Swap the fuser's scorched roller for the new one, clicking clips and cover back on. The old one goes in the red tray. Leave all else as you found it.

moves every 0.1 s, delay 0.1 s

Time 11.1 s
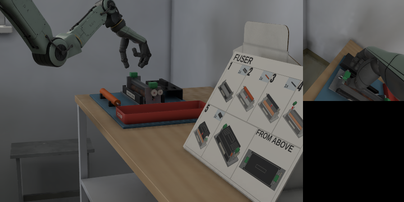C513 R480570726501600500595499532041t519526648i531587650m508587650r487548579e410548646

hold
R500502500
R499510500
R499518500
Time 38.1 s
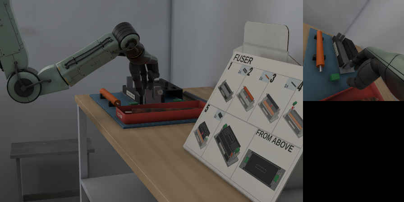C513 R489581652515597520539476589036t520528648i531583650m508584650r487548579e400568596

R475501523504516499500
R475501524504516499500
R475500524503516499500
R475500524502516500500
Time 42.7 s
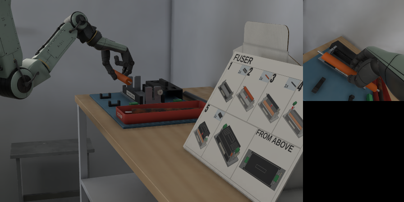C513 R470575690519598507593480531019t520535648i531574650m508574650r487550569e387568610

R543498515498500506500r500501499
R535498512499500504500
R525499509499500503500
R514499505
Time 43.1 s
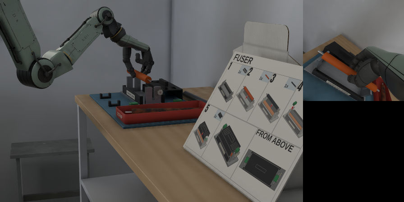C513 R488574696509599504594490532019t520535648i531574650m508574650r487551567e404561624

hold
R500499500
hold
hold
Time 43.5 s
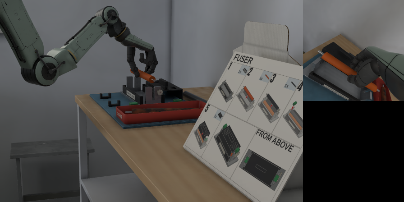C513 R489574697510599504594490532019t520535648i531574650m508574650r487551567e405561625

R501506500
R502512500500501500500
R501516500
R500516500
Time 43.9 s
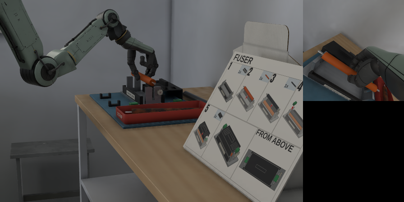C513 R490578697510599504595490531019t520535648i531574650m508574650r487551567e405561624

R500509500
R500502500
hold
hold
R500507500
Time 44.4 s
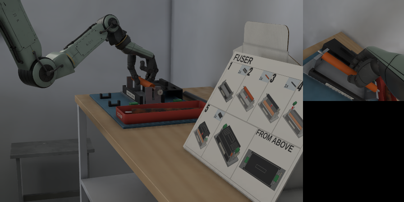C513 R490582697510599504595490531019t520535648i531574650m508574650r487551567e403562623

R500515500
R500520500
R499520500
R499516500
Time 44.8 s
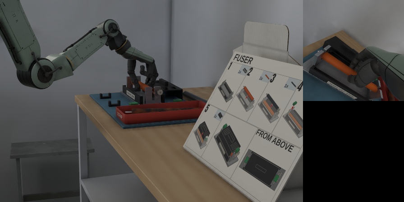C513 R490587697510599504595490531019t520535648i531574650m508574650r487551567e402563621

R500510500
R500504500
hold
hold
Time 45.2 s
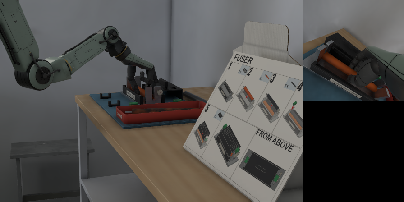C513 R489592697510599504595490531019t520535648i531574650m508574650r487551567e401563620

Rt503527491i498487496m499487495
Rt501509498i499496499m500496499
R500500500t500499500i500501500m500501500
hold
R500500500
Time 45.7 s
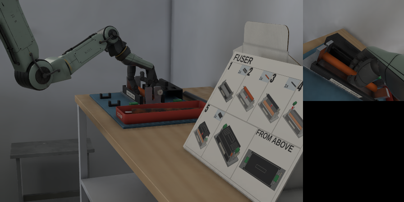C513 R489592697510599504595490531022t520534649i531575650m509575650r487551567e401563620

R500498500t500500499i500501500m500501500
R500488500t500498500i500503500m500503500
R502477500t500496500i500504500m500504500
R510477499501500497500t500497500r500499502
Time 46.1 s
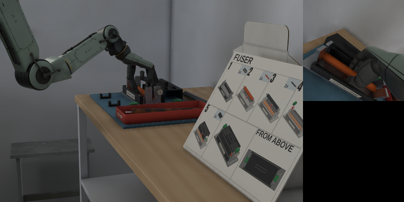C513 R489590697510599504595490531025t520533648i531577650m509577650r487551567e401563621

R520483498502500495500t500500501r500499506
R534490498503500492500t500502500r500497508
R546495497504500489500r500498508
R552499496503500491500r500499506
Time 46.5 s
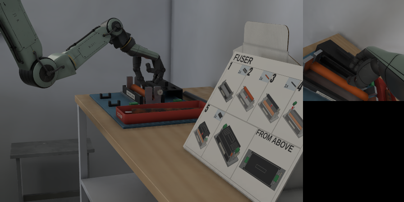C513 R499582696517598506593482531030t520531649i531580650m509580650r487549573e405561622

R554500496501500495500
R556500497500500501500
R555501497498500505500r500500501
R548502498497500507500
